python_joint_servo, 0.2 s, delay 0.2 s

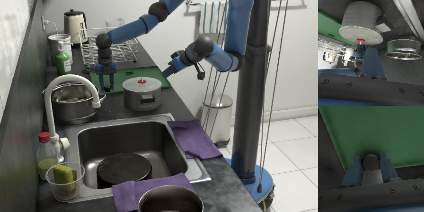R joints -22 50 30 0 -80 -70, 644 7 931, 0 0 -100, -100 -3 0, 37. L joints 43 1 122 56 -112 -65, 432 309 1085, 49 -59 -64, 76 65 0, 0. Torso joints 789. Base. Camera 806 1721 1630, -21 -88 -43, -97 24 -1
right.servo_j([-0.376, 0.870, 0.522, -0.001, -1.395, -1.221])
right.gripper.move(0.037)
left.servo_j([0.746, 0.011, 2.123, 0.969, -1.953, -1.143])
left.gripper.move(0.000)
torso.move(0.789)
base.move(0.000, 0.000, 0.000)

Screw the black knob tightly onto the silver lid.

right.servo_j([-0.377, 0.840, 0.616, -0.001, -1.459, -1.224])
right.gripper.move(0.000)
left.servo_j([0.747, 0.010, 2.124, 0.970, -1.954, -1.143])
